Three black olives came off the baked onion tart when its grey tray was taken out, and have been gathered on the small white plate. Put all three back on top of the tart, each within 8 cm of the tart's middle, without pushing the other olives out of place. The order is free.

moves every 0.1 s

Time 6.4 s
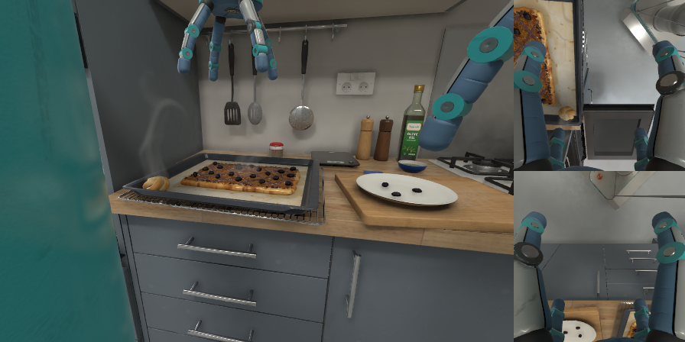C517 R535506270501600500445500583126t500427623i572500623m500572623r428500623e586465220 L491490344500600499556499417126t500573623i573500623m500427623r427500623e419450347

R499499500 L499499500t500499500i499500500m500501500r501500500
L506500503500499498500t500491500i491500500m500509500r509500500
L517501507499497494500t500488500i488500500m500512500r512500500
L530506512498495490500t500489500i489500500m500511500r511500500
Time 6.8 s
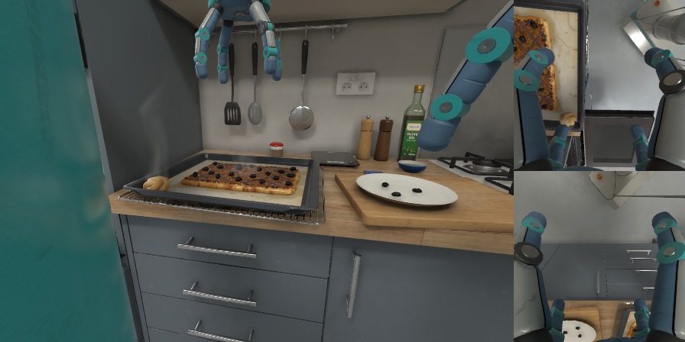C517 R535506270500600500445500583126t500427623i572500623m500572623r428500623e586465220 L496491346506600499558495419112t500563623i563500624m500437624r437500624e421450348

L539513517498493487500t500492500i489500500m500511500r511500500
L543519519499492485500t500494500i489500500m500511500r511500500
L543523519499492485500t500495500i489500500m500511500r511500500
L542526518499493485500t500495500i496500500m500504500r504500500
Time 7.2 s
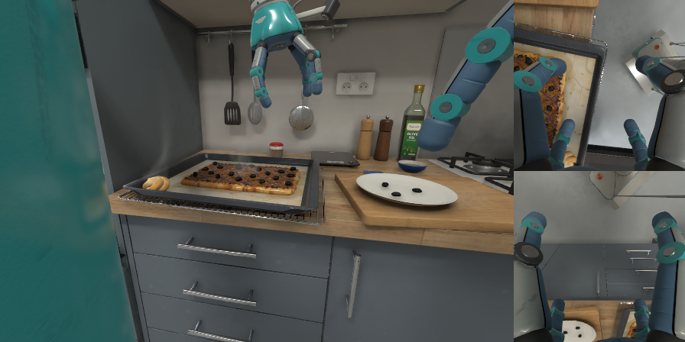C517 R535506270501600500445500583126t500427623i572500623m500572623r428500623e586465220 L515500354527596498565481426092t500555624i550500623m500450624r450500623e427452351

L541528517500493485500t500494500i496500500m500504500r504500500
R500499499 L541528517501493485500t500492500i496500500m500504500r504500500
L541528517501492485500t500499500i492500500m500508500r508500500e519509508
L542526518501492485500t500489499i477500496m500523496r523500496
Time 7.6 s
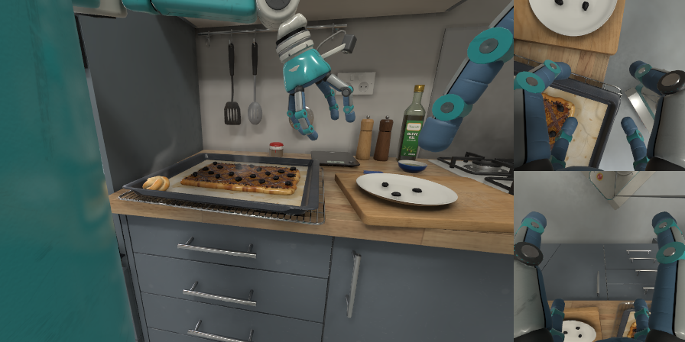C517 R535506270500600500445500583126t500427623i572500623m500572623r428500623e586465220 L533513362546589503567467433079t500549624i544500623m500456623r456500623e435457355

L543524519502492485500t500498500i500500499m500500499r500500499
L541520517502493486500t500496500i498500500m500502500r502500500
L537513515502494487500t500503500i511500501m500489501r489500501
L529506512502495490500
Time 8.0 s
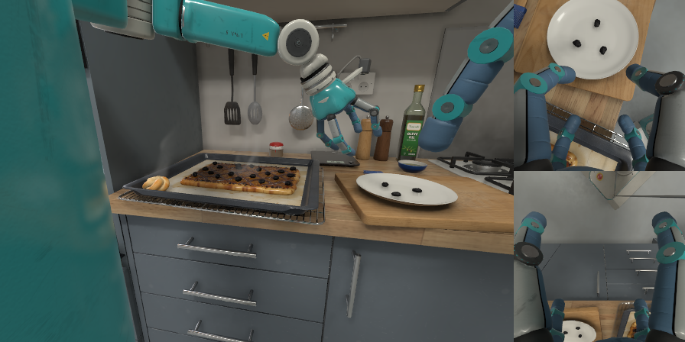C517 R535506270500600500445500583126t500427623i572500623m500572623r428500623e586465220 L550521370562578510566456439074t500545623i542500623m500458623r458500623e445463358

L520502508501496492500
L511499505501498495500
Li501500500m500499500r499500500
hold
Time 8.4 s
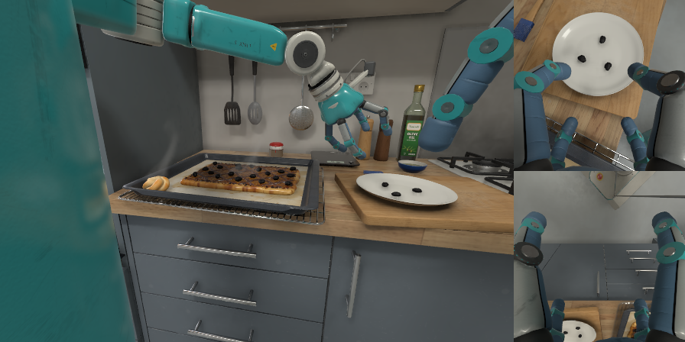C517 R535506270500600500445500583126t500427623i572500623m500572623r428500623e586465220 L554521372566574512565453440079t500546623i546500623m500454623r454500623e449465359

hold
hold
hold
L499498499
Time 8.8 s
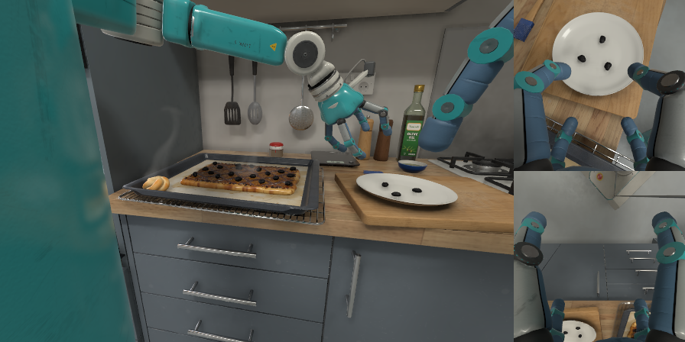C517 R535506270500600500445500583126t500427623i572500623m500572623r428500623e586465220 L554521372566574512565453440079t500546623i546500623m500454623r454500623e449465359

L499497499
hold
hold
L500499499t500499500i499500500m500501500r501500500
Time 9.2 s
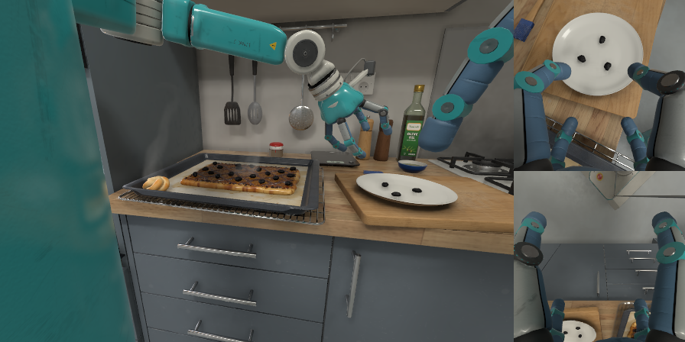C517 R535506270500600500445500583126t500427623i572500623m500572623r428500623e586465220 L554521372566574512565453440079t500546623i546500623m500454623r454500623e449465359

L507501499500503500500t500491500i491500500m500509500r509500500
L515504499500507500500t500488500i488500500m500512500r512500500
L524512499500511501500t500488500i488500500m500512500r512500500
L529520499500513501500t500489500i488500500m500512500r512500500
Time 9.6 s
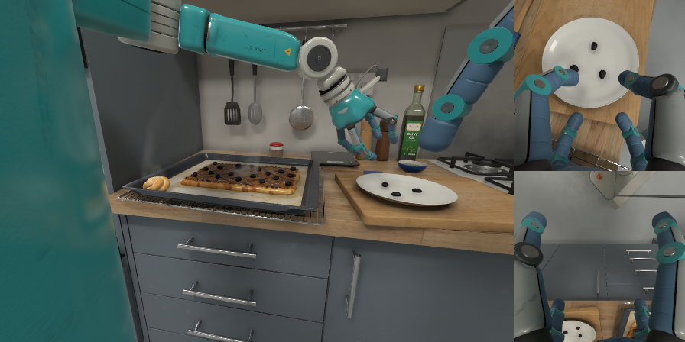C517 R535506270500600500445500583126t500427623i572500623m500572623r428500623e586465220 L562525371566575505558453433055t500534623i535500623m500465623r465500623e455468359

L531525499500513500500t500493498i490500498m500510498r510500498
L530526499500512500500t500497500i498500500m500502500r502500500
L527523499500512500500t500495499i494500499m500506499r506500499
L524518499500511500500t500487496i483500494m500518494r517500494
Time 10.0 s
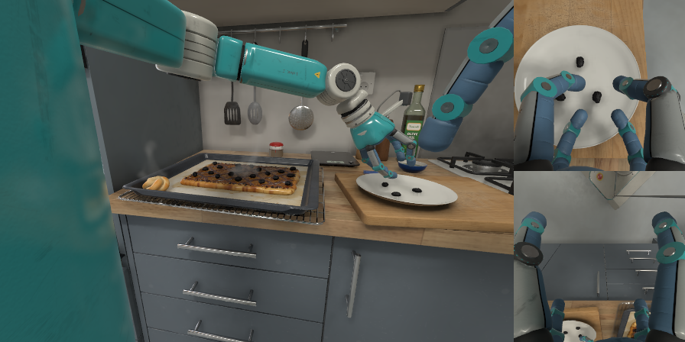C517 R535506270500600500445500583126t500427623i572500623m500572623r428500623e586465220 L575536371565575492545453424040t500526622i527500622m500473622r473500622e470479358

L518512499501508500500t500498500i497500500m500503500r503500500
L512506499501505500500t500504502i504500502m500496502r496500502
L505501500500503500500m500491503
hold
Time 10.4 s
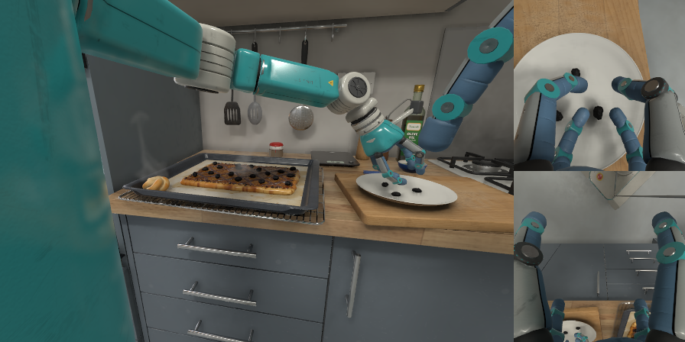C517 R535506270500600500445500583126t500427623i572500623m500572623r428500623e586465220 L579540371564576488540453421038t500526623i525500623m500475623r475500623e477485356

L499498500t500501500
hold
L499500499r499500500
L500506500
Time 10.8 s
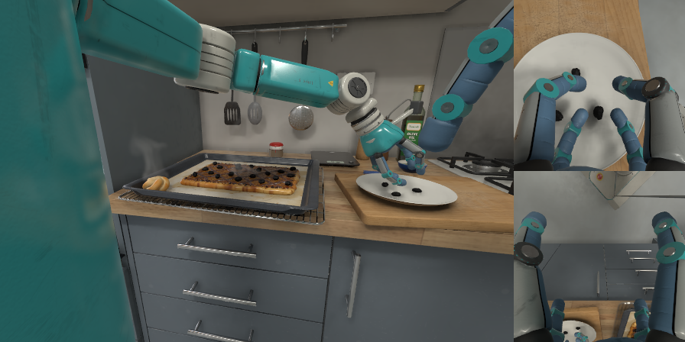C517 R535506270500600500445500583126t500427623i572500623m500572623r428500623e586465220 L579540371564575488540453421041t500527623i527500623m500473623r473500623e477485356

L500514500
L500514500
L500511499
L500507500
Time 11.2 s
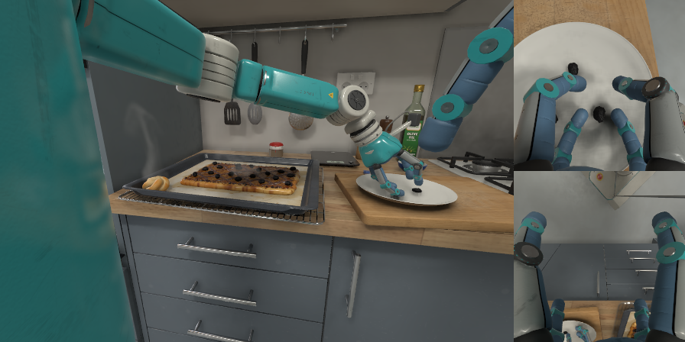C517 R535506270500600500445500583126t500427623i572500623m500572623r428500623e586465220 L579546371564576488540453421041t500527623i527500623m500473623r472500623e478488355

L499504500
L499502499
L499501499
hold
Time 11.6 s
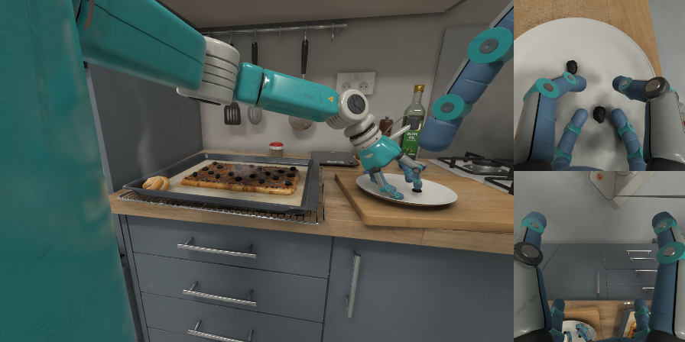C517 R535506270500600500445500583126t500427623i572500623m500572623r428500623e586465220 L579548371564576488540453421041t500527623i527500623m500473623r472500623e479489355

hold
hold
Lt500495500i495500500m500504500r505500500
L498499500
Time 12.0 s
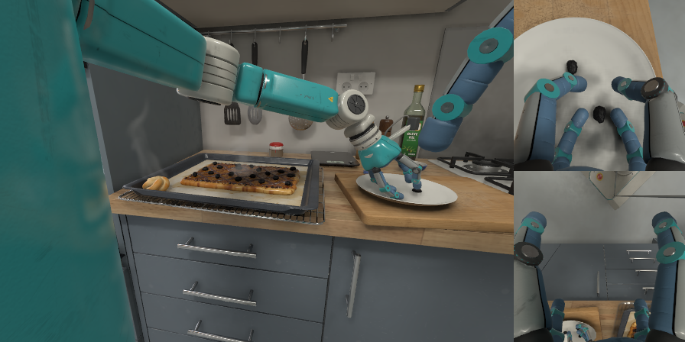C517 R535506270500600500445500583126t500427623i572500623m500572623r428500623e586465220 L579548371564576488540453421037t500525623i525500623m500474623r474500623e479490355

L496500500t500495500i495500500m500504500r505500500
L496500500t500495500i495500500m500504500r505500500
L497500500t500495500i495500500m500504500r505500500
Lt500495500i495500500m500504500r505500500
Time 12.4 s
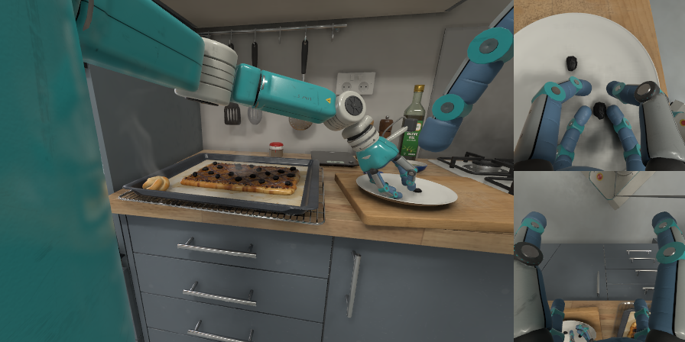C517 R535506270500600500445500583126t500427623i572500623m500572623r428500623e586465220 L578549371564576488540454421027t500519623i519500623m500479623r480500623e478490355

Lt500495500i495500500m500505500r505500500
Lt500495500i495500500m500505500r505500500
Lt500495500i494500500m500505500r505500500
Lt500495500i494500500m500505500r506500500
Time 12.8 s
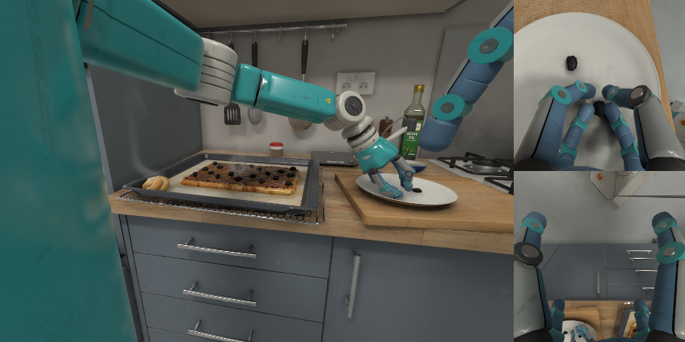C517 R535506270500600500445500583126t500427623i572500623m500572623r428500623e586465220 L578548371564576488540454421016t500513623i514500624m500483623r485500624e478490355

Lt500495500i494500500m500500499r506500500
Lt500495500i494500500m500499500r507500499
Lt500495500i494500500r508500499
Lt500495500i494500499r502500499
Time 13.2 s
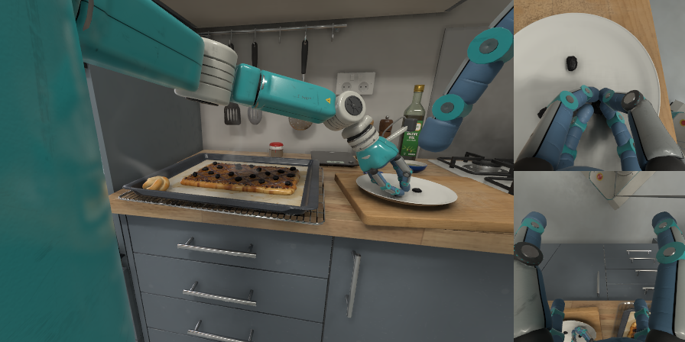C517 R535506270500600500445500583126t500427623i572500623m500572623r428500623e586465220 L578548371564576488540453421013t500507624i508500624m500481624r490500624e478490355

Lt500498499i496500498m500504499r504500498
Lt500498498i496500497m500505498r504500497
hold
L499497499r504500498
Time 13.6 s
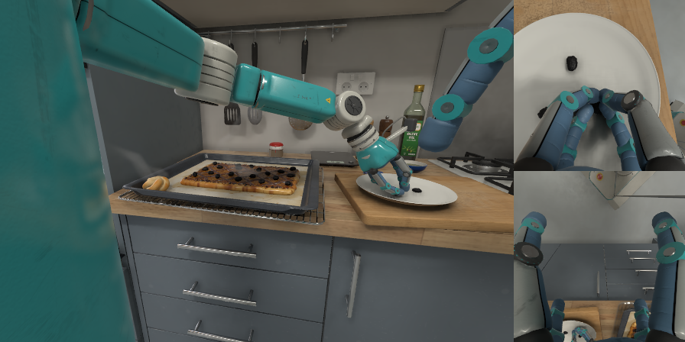C517 R535506270500600500445500583126t500427623i572500623m500572623r428500623e586465220 L578548371564576488540454421012t500507623i507500623m500481624r491500623e478490355

L499495499
L499492499
L499489500
L497483501
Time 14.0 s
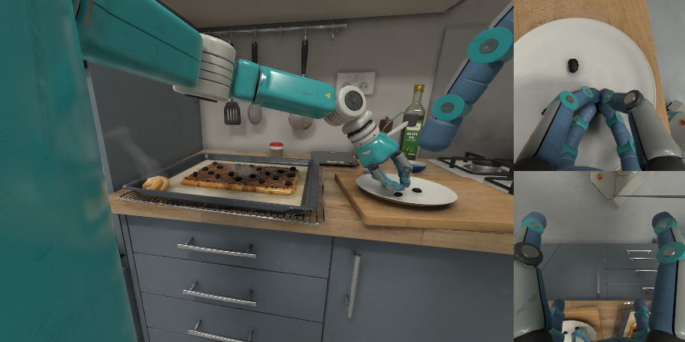C517 R535506270500600500445500583126t500427623i572500623m500572623r428500623e586465220 L578545371564576488540454421008t500507623i507500623m500486622r492500623e477488356

L494477502t500496500i495500500m500503501r504500500
L494481501
L496491500m500503501r505500500
Lm500505500r506500499
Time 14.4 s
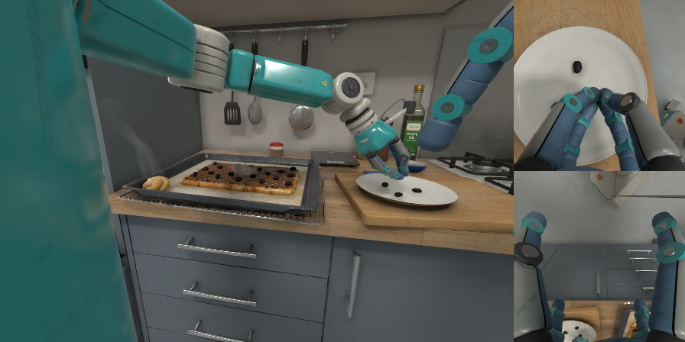C517 R535506270500600500445500583126t500427623i572500623m500572623r428500623e586465220 L576539372564575488540453421005t500507625i507500625m500488623r492500625e475485357

Lm500505500
L499498500t500499498i500500498m500505500r502500498
L500498499t500509499i508500498m500495500r493500498
L501498499t500517499i516500498m500486499r484500498
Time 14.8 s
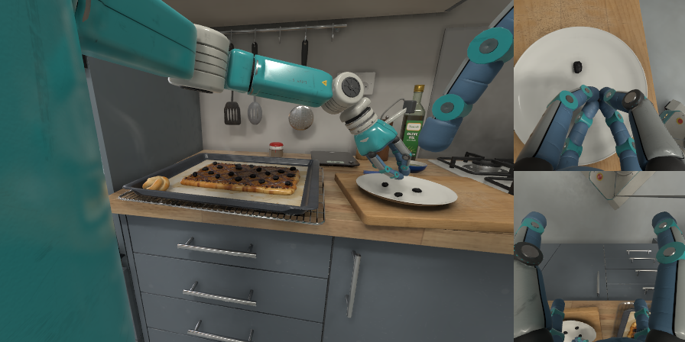C517 R535506270500600500445500583126t500427623i572500623m500572623r428500623e586465220 L577539372564575488540453421009t500511624i510500624m500489624r490500624e475485357

L503498499t500517499i519500499m500482499r481500499
L504497498t500513499
L505496497
L505497498
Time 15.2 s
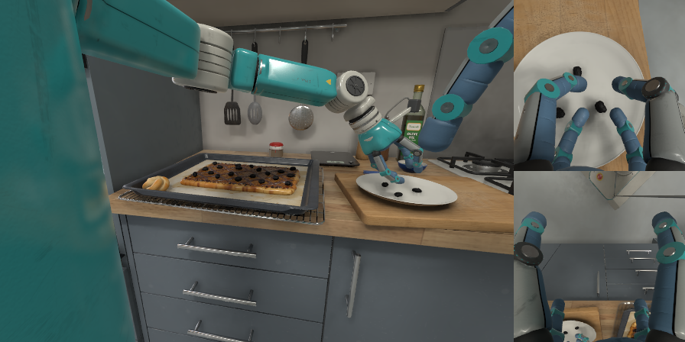C517 R535506270500600500445500583126t500427623i572500623m500572623r428500623e586465220 L579539371564576488540453421040t500527623i527500623m500474623r473500623e476485356

L504498498
L503500498
L503501499
L502502499
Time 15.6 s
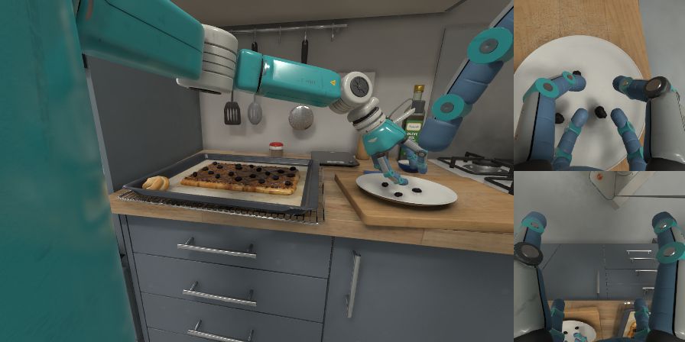C517 R535506270500600500445500583126t500427623i572500623m500572623r428500623e586465220 L580540371564576488540453421042t500528623i528500623m500473623r472500623e478485355

L501501499
L500501499
hold
hold
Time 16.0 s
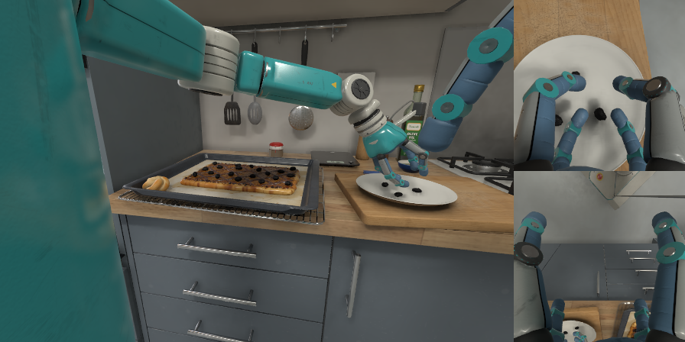C517 R535506270500600500445500583126t500427623i572500623m500572623r428500623e586465220 L581540371564575488540453421042t500528623i528500623m500473623r472500623e479486355

hold
L499501500501494500500t500496500i495500500m500505500r505500500
L498503500501487500500e497488503
L498503500500484500500t500496500i495500500
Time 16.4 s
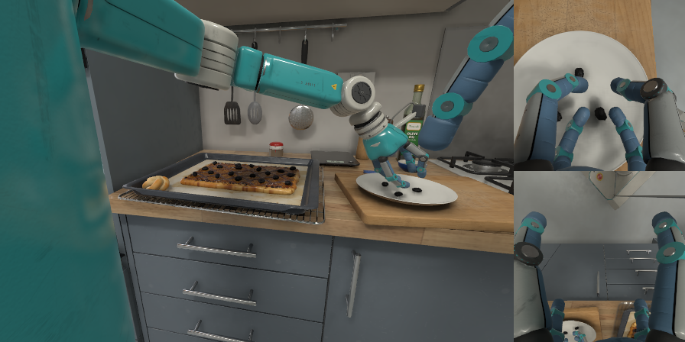C517 R535506270500600500445500583126t500427623i572500623m500572623r428500623e586465220 L581541371565576496549454426035t500524623i524500623m500476623r476500623e478483356

L497504500500484500500i496500499m500503499r504500499
L497504500500483500500t500498500i496500499m500503499r504500499
L498504500500483500500r503500499
L498504500500484500500i501500500m500500501r499500500
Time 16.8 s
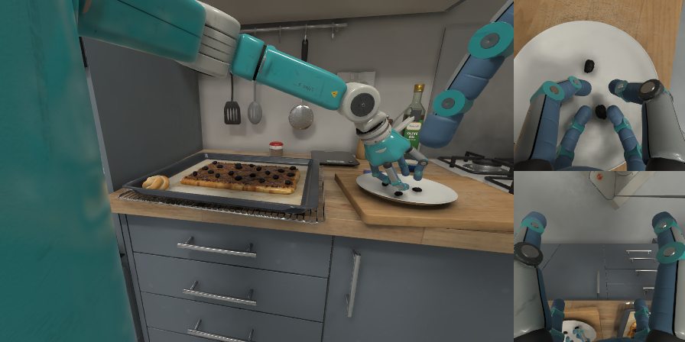C517 R535505270500600500445500583126t500427623i572500623m500572623r428500623e586465220 L580543372565576510563454438030t500522623i521500623m500479622r480500623e478477356

L498504500500485500500m500499501
L499505500500490499500
L499507500
L499508500
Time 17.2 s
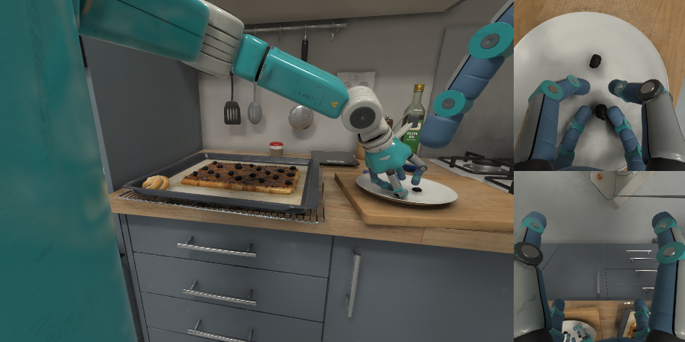C517 R535505270500600500445500583126t500427623i572500623m500572623r428500623e586465220 L579547372563575519571454447031t500522623i522500623m500478623r478500623e480477355

L499504500
L499501499
hold
hold
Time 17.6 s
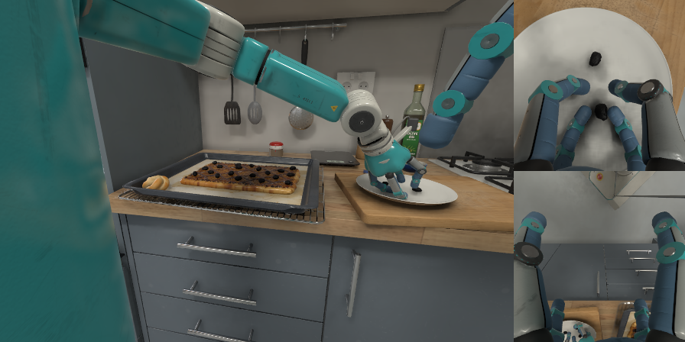C517 R535505270500600500445500583126t500427623i572500623m500572623r428500623e586465220 L579548372563575519571454447031t500522623i522500623m500478623r478500623e480478355

hold
L500498499t500496500i496500500m500505500r504500500
hold
Lt500496500i496500500m500505500r504500500
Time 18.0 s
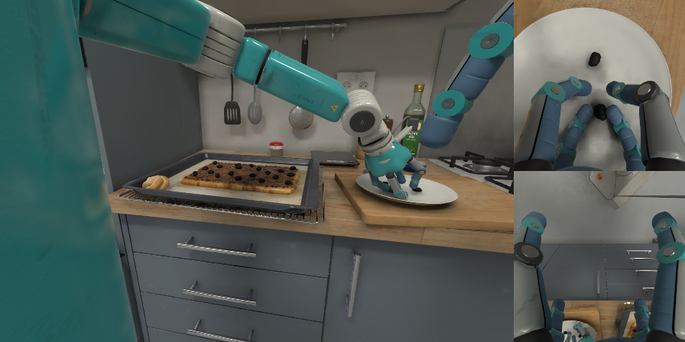C517 R535505270500600500445500583126t500427623i572500623m500572623r428500623e586465220 L580548371563575519571454447024t500519623i519500623m500482623r481500623e480478355

Lt500496500i496500500m500503500r504500500
Lt500498499i497500499m500504498r503500499
Lt500499500i498500500m500501500r502500500
Lt500499500i498500499m500504499r502500499
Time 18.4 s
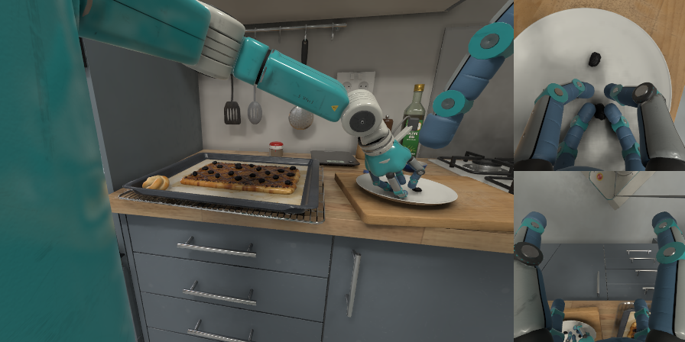C517 R535505270500600500445500583126t500427623i572500623m500572623r428500623e586465220 L580548372563575519571454447018t500516623i516500623m500484623r483500623e480478355

Lt500499500m500503499
Li498500499
Lt500499500r502500500
Li499500500r501500500
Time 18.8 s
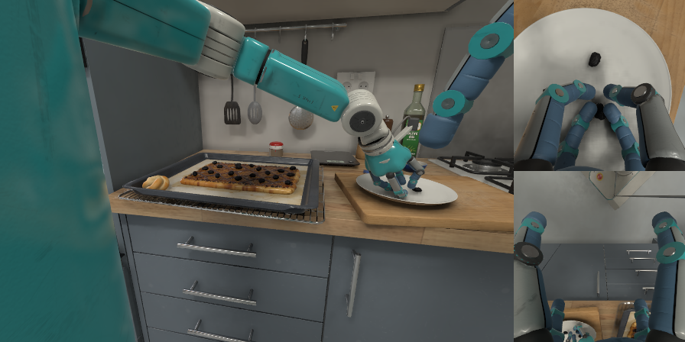C517 R535505270500600500445500583126t500427623i572500623m500572623r428500623e586465220 L580548371563575519571454447015t500515623i515500622m500487622r485500622e480478355

Lt500501500i501500500m500499500
Lt500504500i504500501m500496501r497500500
Lt500506500i507500501m500492501r494500501
Lt500506500m500491501r493500501
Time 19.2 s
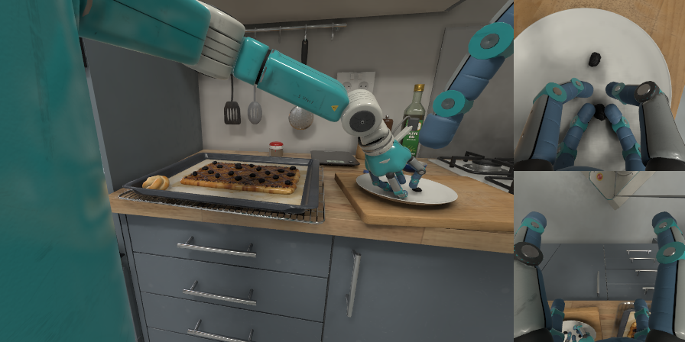C517 R535505270500600500445500583126t500427623i572500623m500572623r428500623e586465220 L580548372563575519571454447024t500519623i519500623m500482623r481500623e480478355

Lm500494501
hold
Li501500500r499500500
L499499499
L499500499
hold
L499500500
